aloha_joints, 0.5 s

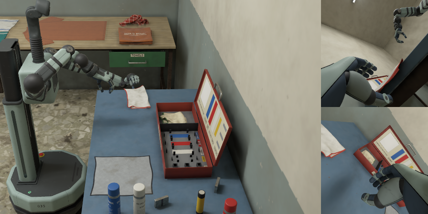R joints 166 59 58 115 80 -15 -36, 439 -295 210, 8 2 -100, 100 0 8, 27, tips 13 20 104, 17 59 105, 3 59 105, -11 59 102. L joints 59 26 99 36 -59 -75 -61, 589 114 6, 13 -94 -30, -4 30 -95, 61, tips 12 -2 105, 18 -76 106, 3 -76 105, -11 -77 102. Torso joints 555. Base. Camera 556 -1992 1132, 8 85 -52, 100 -8 3
[1.034, 0.458, 1.732, 0.634, -1.023, -1.314, -1.056, 0.76, 0.012, -0.002, 0.105, 0.018, -0.076, 0.106, 0.003, -0.076, 0.105, -0.011, -0.077, 0.102, 2.891, 1.021, 1.015, 2.008, 1.398, -0.255, -0.636, 0.33, 0.013, 0.020, 0.104, 0.017, 0.059, 0.105, 0.003, 0.059, 0.105, -0.011, 0.059, 0.102, 0.555, 0.000, 0.000, 0.000]

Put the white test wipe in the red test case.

[1.045, 0.438, 1.695, 0.633, -1.032, -1.278, -1.062, 0.76, 0.013, -0.002, 0.105, 0.018, -0.076, 0.106, 0.003, -0.076, 0.105, -0.011, -0.077, 0.102, 2.891, 1.022, 1.015, 2.008, 1.399, -0.255, -0.636, 0.33, 0.013, 0.020, 0.104, 0.017, 0.060, 0.105, 0.003, 0.059, 0.105, -0.011, 0.059, 0.103, 0.555, 0.000, 0.000, 0.000]
